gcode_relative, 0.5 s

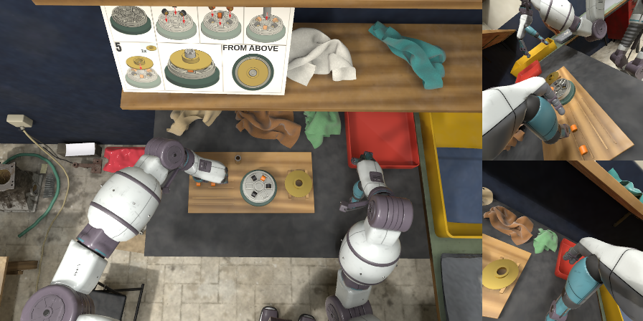R 638 11 169, 0 0 -100, 100 0 0, 119, tips 21 -14 152, 30 130 154, 6 130 155. L 576 452 92, 0 0 -100, -12 99 0, 12, tips 21 -35 153, 23 -81 154, 9 -55 93. Base. Camera 369 321 1209, 25 5 -97, 19 -98 0

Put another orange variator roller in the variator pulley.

T2 G91 G1 X-1.0 Y3.0 Z-31.8 A0.2 B-0.3 C3.2 S12.4
